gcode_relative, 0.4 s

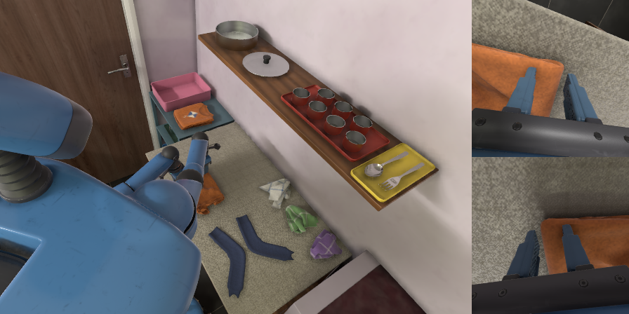R 681 -93 38, 4 -3 -100, -58 -81 0, 34. L 564 -6 39, 8 -5 -100, 59 81 0, 40. Base. Camera -162 -392 1147, 66 10 -75, 24 -97 7

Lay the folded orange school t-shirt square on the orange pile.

T1 G91 G1 X0.4 Y0.0 Z-7.3 A-0.2 B-0.1 C0.0 S33.8
T2 G91 G1 X0.9 Y-1.1 Z-8.4 A0.4 B0.2 C0.5 S39.7
